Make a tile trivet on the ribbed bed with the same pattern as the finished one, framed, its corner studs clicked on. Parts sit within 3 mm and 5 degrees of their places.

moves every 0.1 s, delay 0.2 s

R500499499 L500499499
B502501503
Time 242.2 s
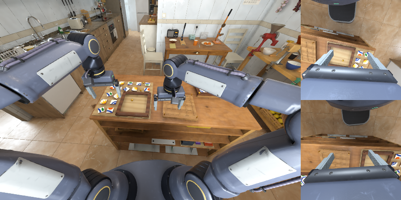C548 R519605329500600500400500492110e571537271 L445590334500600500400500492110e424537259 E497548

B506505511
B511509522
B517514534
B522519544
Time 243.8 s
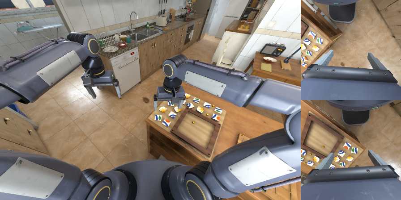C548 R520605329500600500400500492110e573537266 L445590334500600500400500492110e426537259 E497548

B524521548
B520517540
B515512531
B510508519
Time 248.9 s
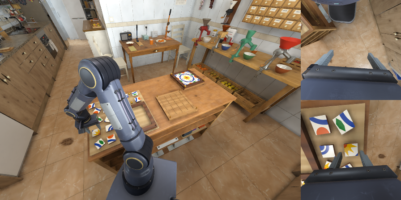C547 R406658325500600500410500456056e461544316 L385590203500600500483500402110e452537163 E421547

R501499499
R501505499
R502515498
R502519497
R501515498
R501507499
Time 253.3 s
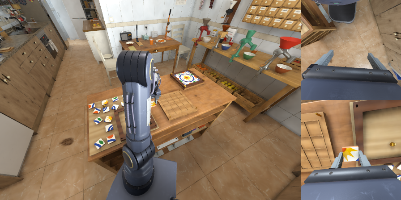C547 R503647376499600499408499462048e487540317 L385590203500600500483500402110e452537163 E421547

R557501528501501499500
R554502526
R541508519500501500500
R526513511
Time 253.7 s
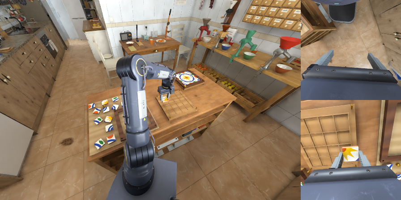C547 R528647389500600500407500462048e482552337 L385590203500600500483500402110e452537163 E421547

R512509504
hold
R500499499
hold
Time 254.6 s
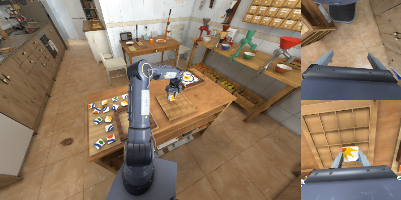C547 R540651395500600500407500463048e487562347 L385590203500600500483500402110e452537163 E421547

hold
hold
R504503501
R507509503501499500500
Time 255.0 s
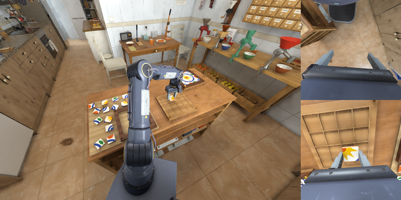C547 R540651395500600500407500463048e486562347 L385590203500600500483500402110e452537163 E421547

R506513502
R503514501500499500500
R501515499500499500500
R500514499500499500510
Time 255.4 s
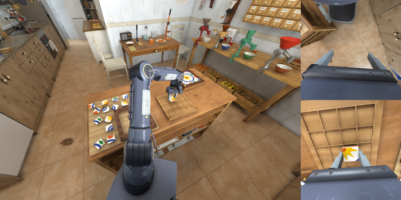C547 R542656396500600500407500462048e488564349 L385590203500600500483500402110e452537163 E421547

R500508499500500500508
hold
R501499499
hold
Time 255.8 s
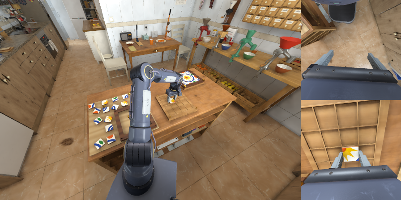C547 R542661396500600500408500461048e488567351 L385590203500600500482500402110e452537163 E421547

hold
hold
hold
R496482498
R488467499
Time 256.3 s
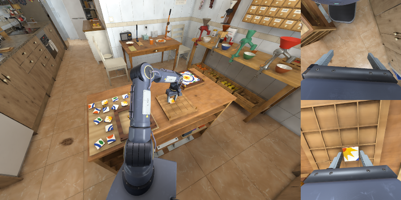C547 R542661396500600500408500462056e488567351 L385590203500600500483500402110e452537163 E421547

R468470498
R448484499
R438494499500499500500
R437498499e476483479
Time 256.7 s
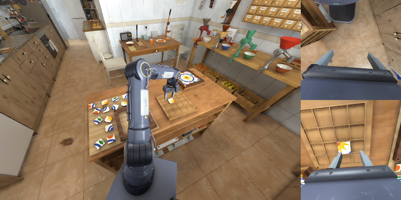C547 R532651396500600500408500462056e485560345 L385590203500600500483500402110e451537163 E421547

R436499499e477486481
R436499499500499500500e481489482
R435499499e483491484
R435499498500499501500e482494487
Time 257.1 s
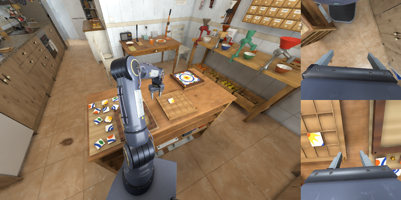C547 R504650396500600500408500461056e475552336 L385591203500600500483500402110e452537163 E421547

R436499499500499501500
R437500499
R435499499
R437499499500499500500
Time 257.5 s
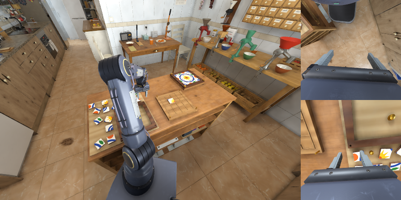C547 R476650395500600500409500459056e467550330 L385591203500600500483500402110e452537163 E421547

R436499499
R437499499500499501500
R436499498500499501500e470513496
R436499499
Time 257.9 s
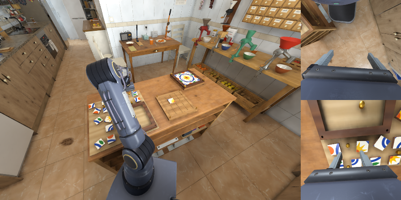C547 R449650394501600500409501458056e457551327 L385591203500600500483500402110e452537163 E421547

R436499499500499500500
R437500499
R438504499500499501500
R442509499
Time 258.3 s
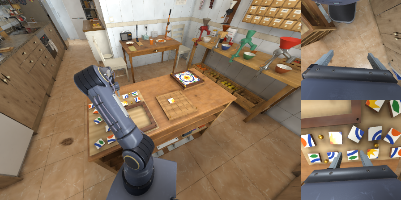C547 R421650393501600500410501457056e445558326 L385590203500600500483500402110e452537163 E421547

R458516499
R475520499
R492512500501499501500
hold
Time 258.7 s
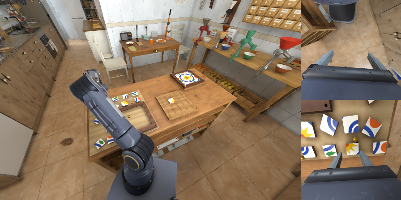C547 R399655393501600500410500457056e434569327 L385591203500600500483500402110e453537163 E421547

R501499499
R501499499500500500500
hold
R501500499
R503505497500501500500
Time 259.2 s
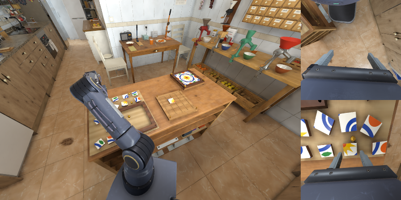C547 R398658393500600500410500456056e432571328 L385590203500600500483500402110e452537163 E421547

R504510496
R503512497
R502512498
R502510499
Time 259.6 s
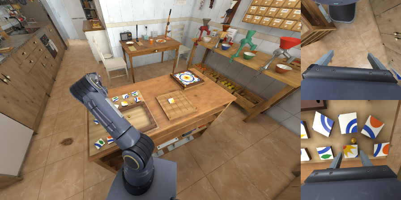C547 R398661392500600500410500457056e432572328 L385590203500600500483500402110e452537163 E421547

R501506499
hold
hold
R501499500500500500483
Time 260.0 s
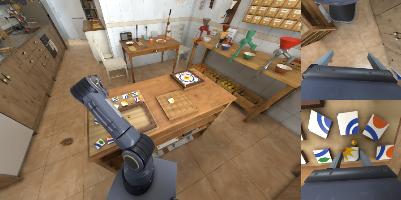C547 R399665392500600500410500457056e431573328 L385590203500600500483500402110e452537163 E421547

hold
hold
hold
hold
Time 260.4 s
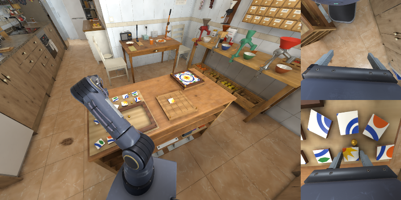C547 R399665392500600500410500457056e431573328 L385590203500600500483500402110e452537163 E421547

hold
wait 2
R503480499e501493495
R508462499500501500500
R525458500500505500500
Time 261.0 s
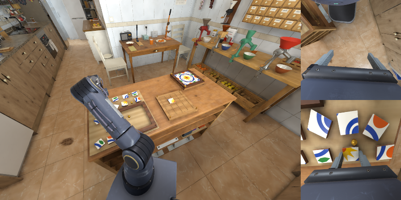C547 R399665392500600500410500457048e431573328 L385590203500600500483500402110e452537163 E421547

R545465501500510500500
R558480501500515500500
R565492502500518500500
R566499502500519500500
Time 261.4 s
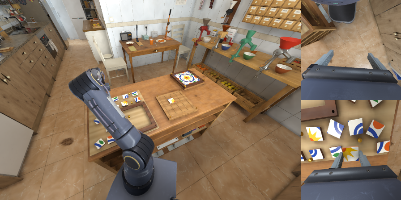C547 R409650393500600500407500463048e438563325 L385591203500600500483500402110e453537163 E421547

R567499502500520499500e521487501
R567499502500519499500e519491502
R565499502500519500500e519493505
R567499502500519500500e520494507
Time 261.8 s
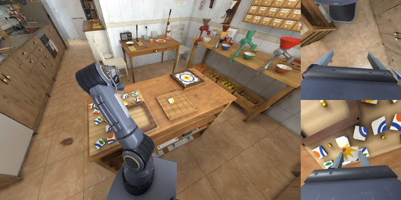C547 R437648394500600500400500491048e449555325 L385590203500600500483500402110e452537163 E421547

R567499502500519500500e519496509
R568499502500520500500e518500511
R567498502500520500500
R567499502500519499500
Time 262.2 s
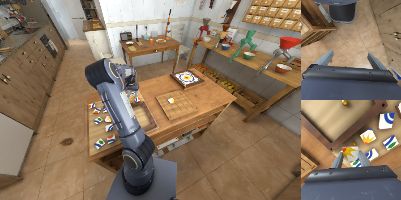C547 R464648396500600500402500519048e457552328 L385591203500600500483500402110e452537163 E421547

R567499502500519499500
R566499502500519500500
R567499502500519500500
R568499502500520500500
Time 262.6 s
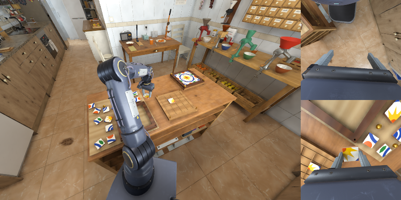C547 R493648398500600500411500546048e465554334 L385590203500600500483500402110e452537163 E421547

R566499502500519500500e521521526
R566498502501519499500e525524526
R568500502501520499500e531527525
R565504501500519500500e536529523
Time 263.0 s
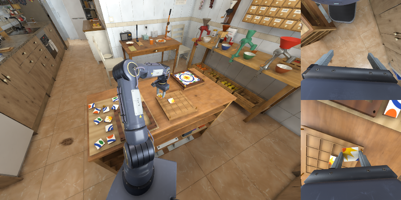C547 R521648400499600499428500570048e473561345 L385590203500600500482500402110e452537163 E421547

R559509501500518500500e537530520
R541517500501516500500
R521522499501512500500
R507515499501507499500
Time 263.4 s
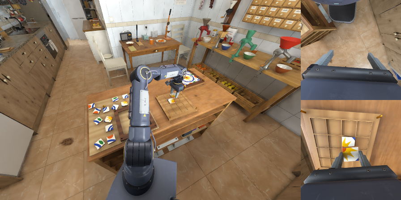C547 R548650401500600499451501587048e488574355 L385590203500600500483500402110e452537163 E421547

hold
hold
hold
R500504499
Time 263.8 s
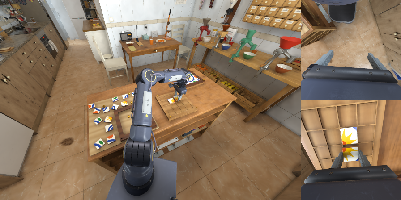C547 R554657401500600500462500592048e492579358 L385590203500600500483500402110e452537163 E421547

R500509500
R500509499
R500507499499500500510
R500504499500500500508
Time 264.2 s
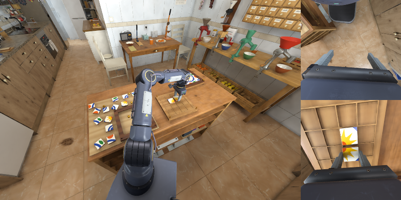C547 R554659402500600500462500592048e492580358 L385590203500600500483500402110e452537163 E421547

R500501499500500500500
hold
hold
hold
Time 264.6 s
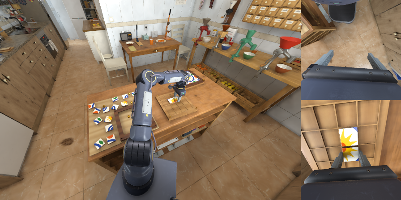C547 R554661402500600500462500592053e492581359 L385590203500600500483500402110e452537163 E421547

hold
hold
R498482498
R492467496
R473469490500499500500
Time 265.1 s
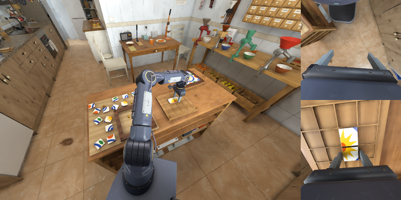C547 R554661402500600500462500592056e492581359 L385590203500600500483500402110e452537163 E421547

R454481484500497500500e463468480
R445491481500495500500e459468476
R442496480500495500500
R441499480500495500500
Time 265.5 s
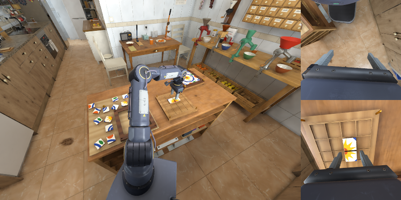C547 R543650398500600500460500592056e483569352 L385590203500600500483500402110e452537163 E421547

R442500479499494500500
R441500479499494501500
R440499479500494501500e480477464
R442499480500494500500
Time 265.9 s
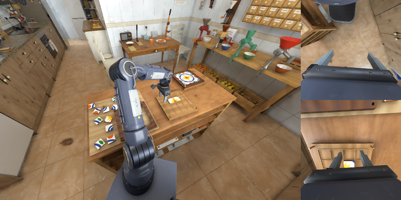C547 R518649389501600500453500588056e469556338 L385591203500600500483500402110e452537163 E421547

R441499480499494500500
R441499480499494501500
R442499480500494501500
R441500480500494500500e476496470
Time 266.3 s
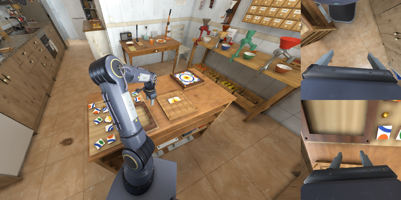C547 R493649380501600500445501584056e462547323 L385591203500600500483500402110e452537163 E421547

R441499480500494500500e473500471
R441499480500494501500
R441499480500494501500
R441500479500494500500
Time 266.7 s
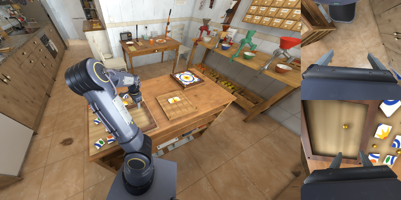C547 R468649371501600500438501579056e453545310 L385591203500600500483500402110e452537163 E421547

R443500480500495500500
R441499480499494501500
R442499480499494501500
R441500480500494501500
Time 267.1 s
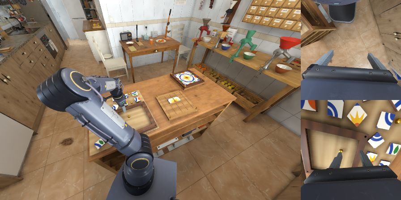C547 R442649362501600500432500573056e443546297 L385591203500600500483500402110e452537163 E421547

R442501480500494501500e478514480
R444506481500494501500
R449512482500495500500
R463518487500496500500
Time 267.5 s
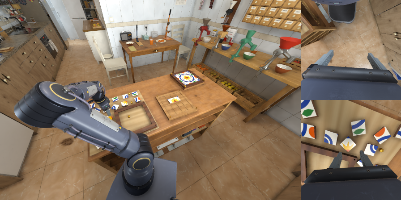C547 R417649354500600500426500567056e435551289 L385591203500600500483500402110e452537163 E421547

R482519494500497501500
R494512498500498501500
R499504500
hold
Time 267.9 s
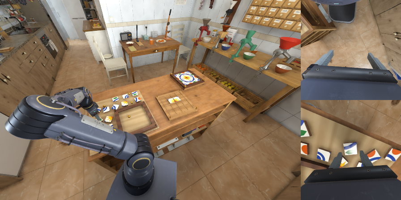C547 R401656348501600500421501562056e428558286 L385591203500600500483500402110e453537163 E421547

hold
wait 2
R502499501
hold
R502499500
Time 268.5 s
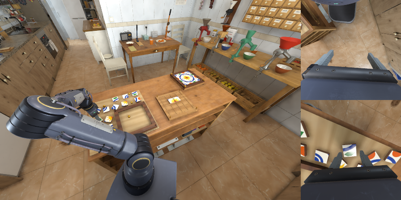C547 R400657348500600500421500561056e427558286 L385590203500600500483500402110e452537163 E421547

hold
hold
R502506498
R502511496
R502513497
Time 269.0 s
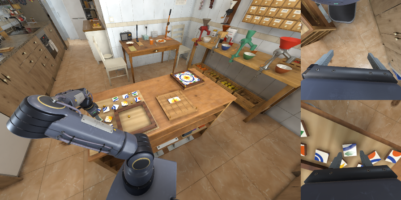C547 R401657348500600500421500561056e427558286 L385590203500600500483500402110e452537163 E421547

R502512499
R501510500
R501507500
hold
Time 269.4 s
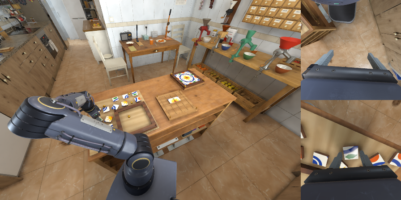C547 R401663347500600500421500561056e426560287 L385590203500600500483500402110e452537163 E421547

hold
R501499500500500500483
hold
hold
hold
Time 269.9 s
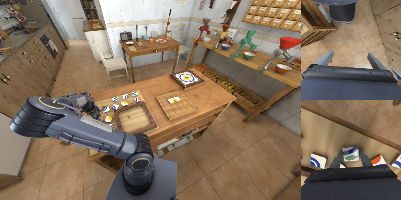C547 R401665347500600500421500561056e425561288 L385590203500600500483500402110e452537163 E421547

hold
hold
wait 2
R502482500
R506464501
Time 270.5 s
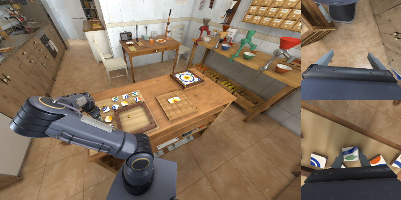C547 R401665347500600500421500561048e425561288 L385590203500600500483500402110e452537163 E421547

R521459506500501501500e521479495
R538465512500503500500e523479501
R553478517499504500500e524481509
R558492520500505500500
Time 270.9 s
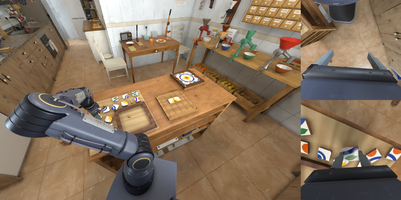C547 R405653348500600500421500562048e431555286 L385591203500600500483500402110e452537163 E421547

R561499521500505500500
R562500521500505499500
R560499520500505499500
R561499520500505499500
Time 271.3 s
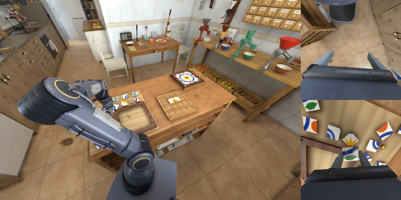C547 R429648357499600500426500567048e441547292 L385590203500600500483500402110e452537163 E421547

R561499520500505500500
R561499520501505500500
R561500520501506500500e520499527
R560500520500505499500
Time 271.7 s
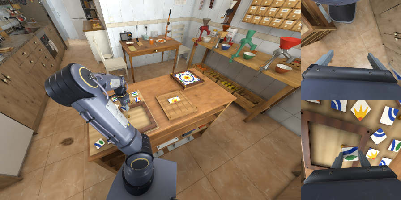C547 R454648366500600499431500572048e450544303 L385590203500600500483500402110e452537163 E421547

R561499521500505499500
R560499520500505500500
R560499519501505500500
R561499520501506500500
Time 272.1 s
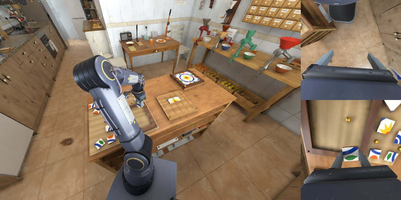C547 R480648376500600499437501578048e460544315 L385591203500600500483500402110e452537163 E421547

R560499520500506500500
R562499520500505499500e512525539
R562499520501505499500
R563499520501506500500
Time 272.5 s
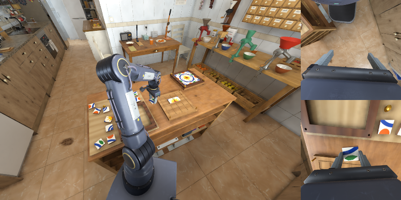C547 R505648385499600499443500582048e468550330 L385591203500600500483500402110e452537163 E421547

R564499519500506500500
R563499519500505500500
R562499519501505499500
R562499519501506499500
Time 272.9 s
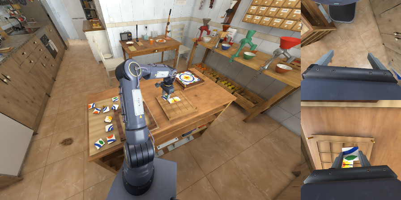C547 R531648394500600499450501586048e476562346 L385590203500600500483500402110e452537163 E421547

R560504518501506500500
R555511516501505500500
R537518510501505499500
R517521505501504499500e514523507
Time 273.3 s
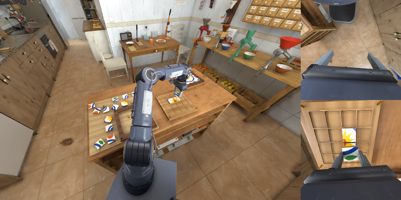C547 R556649404499600499456501590048e495577357 L385590203500600500483500402110e452537163 E421547

R505514501e503513505
hold
R500499499
hold
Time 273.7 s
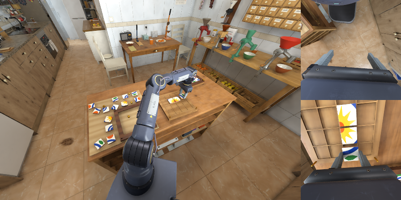C547 R566656407500600500461500592048e505588360 L385590203500600500483500402110e452537163 E421547

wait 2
R499499499
hold
R499499499
hold
